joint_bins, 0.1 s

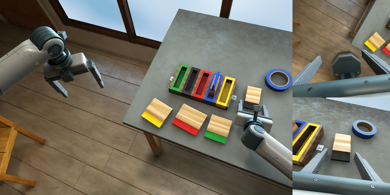R joints 102 105 -117 131 25 -60 -102, 475 -645 829, 67 -41 -62, -52 -85 0, 84. L joints 131 11 -111 78 -49 89 -121, 600 10 1111, 0 0 -100, 0 -100 0, 128. Torso joints 572. Camera 112 -230 1837, 47 3 -88, -21 -97 -14

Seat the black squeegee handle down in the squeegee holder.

128 128 127 128 127 129 129 168 128 128 128 128 128 128 128 255 128
